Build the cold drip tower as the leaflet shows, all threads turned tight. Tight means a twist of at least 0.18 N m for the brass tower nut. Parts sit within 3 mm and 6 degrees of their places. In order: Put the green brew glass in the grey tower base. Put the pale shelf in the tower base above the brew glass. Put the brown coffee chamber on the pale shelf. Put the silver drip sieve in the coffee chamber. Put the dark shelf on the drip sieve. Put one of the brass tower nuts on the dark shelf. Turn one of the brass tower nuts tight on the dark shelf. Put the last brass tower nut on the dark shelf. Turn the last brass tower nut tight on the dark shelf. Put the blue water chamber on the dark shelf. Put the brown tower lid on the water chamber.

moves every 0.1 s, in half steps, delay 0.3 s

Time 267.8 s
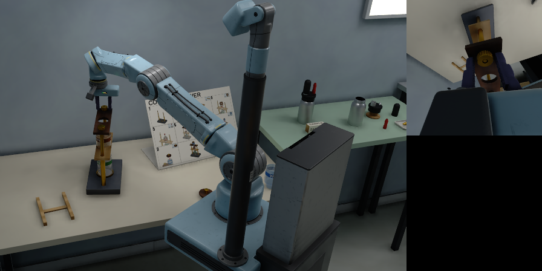C529 R408715684500600500599500516034e467659628

R512498491500392498500
R513498493500394500500
R514500497500394500500
R516500499500392500500
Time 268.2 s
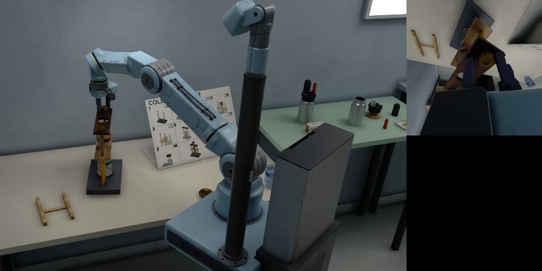C529 R410715681500600500554500584034e470653628

R515500503498394498500
R513500505498396498500
R512502508500396500500
R510500510500400500500
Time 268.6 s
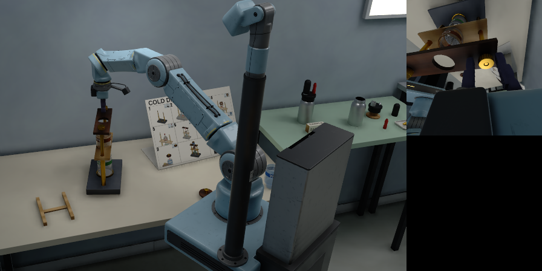C529 R413715680500600500476500597034e475649630

R509500512500400500500
R504502511498406500500
R500500508498424498500
R495500507500444500466
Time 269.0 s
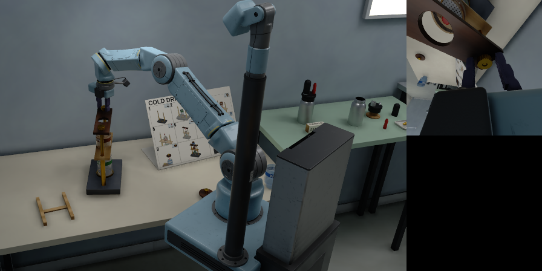C529 R416715682500600500415500552034e479648633

R495500505500472500500
hold
hold
hold
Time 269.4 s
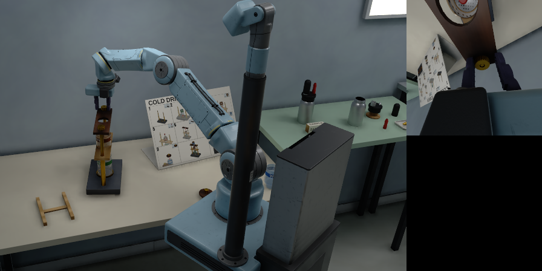C529 R416715684500600500400500503025e480651636

hold
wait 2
R498502498500524500500
R495502495500552500500
R494502493502578502500
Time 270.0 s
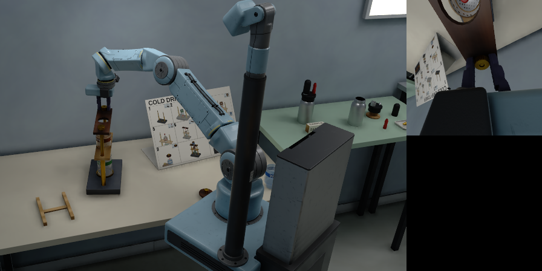C529 R416715684500600500400500502024e480651636

R494502491502594502500
R492500491500604500500
R492500491500604500500
R492500491502604500500
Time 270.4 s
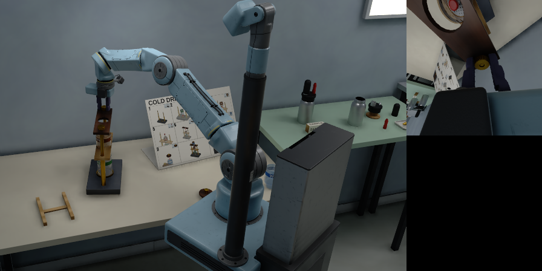C529 R415715683500600500406500535024e479650635

R492500493502608500500
R490500494500608502500
R489500494500610502500
R489500494500594500500
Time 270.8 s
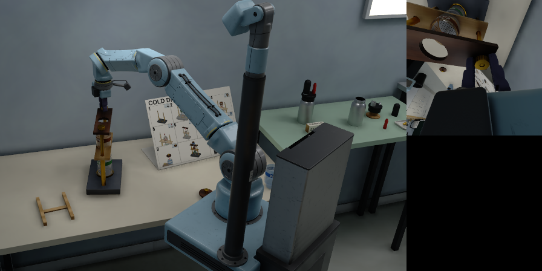C529 R413715682500600500467500594024e475650631

R492500493500566500500
R494502493500546500500
R494502493498538500500
R495502495498538500500
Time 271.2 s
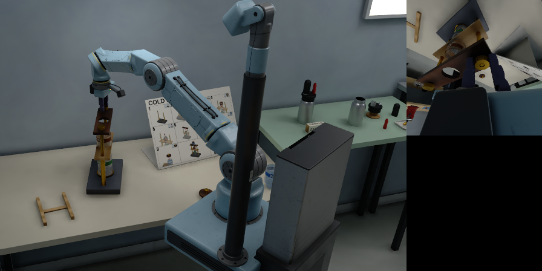C529 R411715683500600500533500594024e472652629

R494502493498538500500
R494502491498538500500
R494502493498536500500
R492502493498536500500
